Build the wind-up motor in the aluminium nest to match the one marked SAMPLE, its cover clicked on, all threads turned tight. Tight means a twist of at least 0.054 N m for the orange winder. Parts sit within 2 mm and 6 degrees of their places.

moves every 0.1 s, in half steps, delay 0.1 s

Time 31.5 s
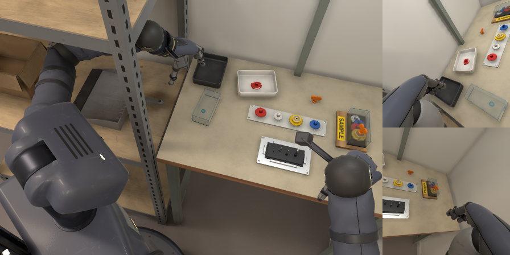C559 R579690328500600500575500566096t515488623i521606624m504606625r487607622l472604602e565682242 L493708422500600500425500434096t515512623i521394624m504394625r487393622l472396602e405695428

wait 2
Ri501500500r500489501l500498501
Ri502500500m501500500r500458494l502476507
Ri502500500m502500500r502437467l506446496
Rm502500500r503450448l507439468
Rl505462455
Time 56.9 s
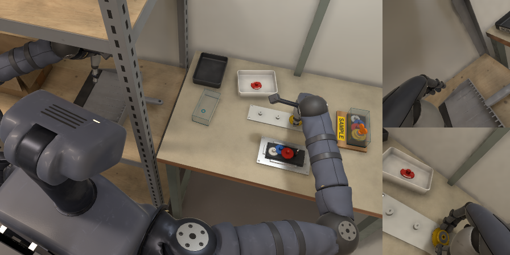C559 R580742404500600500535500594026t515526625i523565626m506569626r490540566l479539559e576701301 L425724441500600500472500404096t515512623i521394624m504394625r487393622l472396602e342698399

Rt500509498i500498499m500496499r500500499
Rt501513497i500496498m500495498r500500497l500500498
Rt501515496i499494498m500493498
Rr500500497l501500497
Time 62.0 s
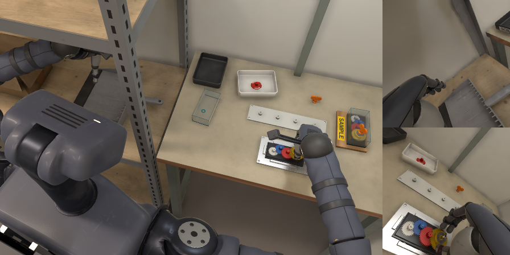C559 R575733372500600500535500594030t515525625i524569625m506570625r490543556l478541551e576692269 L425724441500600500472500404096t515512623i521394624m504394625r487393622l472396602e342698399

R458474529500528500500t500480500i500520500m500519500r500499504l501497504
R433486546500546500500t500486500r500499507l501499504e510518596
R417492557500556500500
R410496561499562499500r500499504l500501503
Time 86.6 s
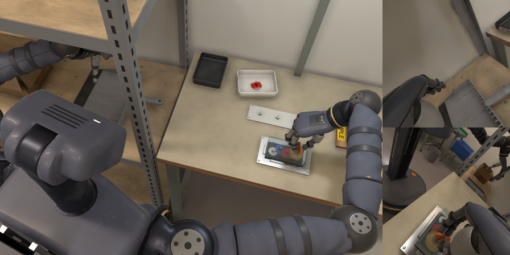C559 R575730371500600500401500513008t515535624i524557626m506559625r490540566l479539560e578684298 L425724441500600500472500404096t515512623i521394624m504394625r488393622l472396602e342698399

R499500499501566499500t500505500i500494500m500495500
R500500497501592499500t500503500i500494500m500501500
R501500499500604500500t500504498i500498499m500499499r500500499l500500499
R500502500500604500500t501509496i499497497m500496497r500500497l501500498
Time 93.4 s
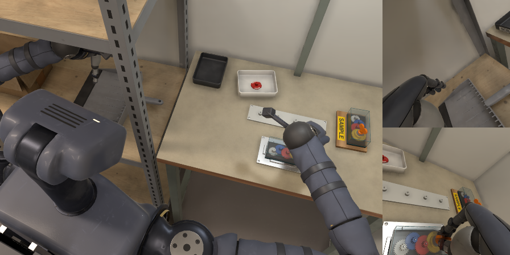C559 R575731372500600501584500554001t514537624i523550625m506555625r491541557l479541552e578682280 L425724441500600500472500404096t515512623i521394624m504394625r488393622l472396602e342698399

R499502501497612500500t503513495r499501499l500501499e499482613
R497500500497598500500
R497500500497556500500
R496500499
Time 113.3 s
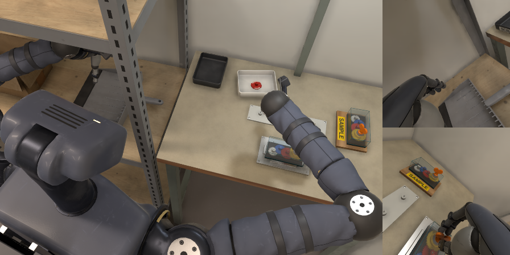C559 R574730372500600500598500481018t513531624i525562625m507567626r490542558l478541552e576669301 L425724441500600500472500404096t515512623i521394624m504394625r487393622l472396602e342698399

R501456490500494500500i499508500r500500504l500499503e498480482
R502446477500488500500t501497500r500500504l501498504
R506446456500480500500r500500502
R509452436500470500500r500500502l501499502
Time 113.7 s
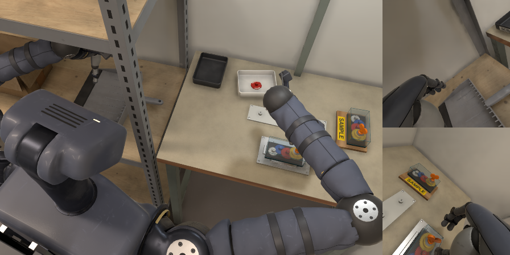C559 R575720368500600500599500488039t515520624i524574625m506574625r490541563l479539557e576666293 L425724441500600500472500404096t515512623i521394624m504394625r487393622l472396602e342698399

R509464433500468500500r500500502l500500502
R508472443499472499500
R506480459499478499500r500499501
R504488473499486501500
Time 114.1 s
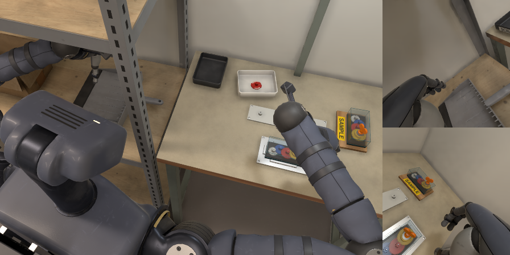C559 R576712355501600500600499510040t515519624i524574625m506574625r490541566l479538559e576672275 L425724441500600500472500404096t515512623i521394624m504394625r488393622l472396602e342698399

R503494486499492501500
hold
hold
hold
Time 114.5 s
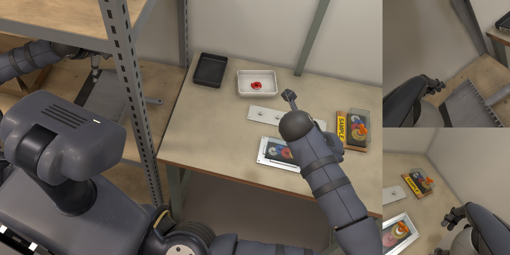C559 R577711353500600500599500515040t515519624i524574625m506574625r490540566l479538559e576673272 L425724441500600500472500404096t515512623i521394624m504394625r487393622l472396602e342698399

hold
hold
hold
hold
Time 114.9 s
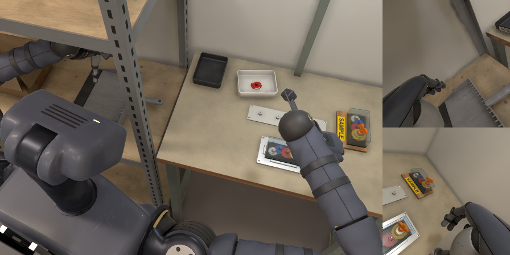C559 R577711353500600500599500515040t515519624i524574625m506574625r490540566l479538559e576673272 L425724441500600500472500404096t515512623i521394624m504394625r487393622l472396602e342698399

hold
hold
hold
hold
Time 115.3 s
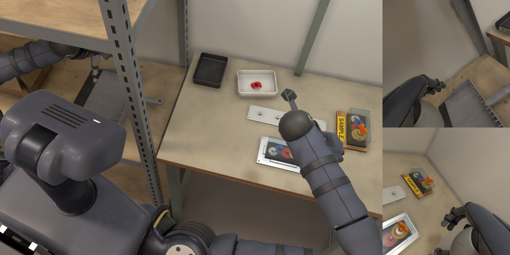C559 R577711353500600500599500515040t515519624i524574625m506574625r490540566l479538559e576673272 L425724441500600500472500404096t515512623i521394624m504394625r487393622l472396602e342698399

done
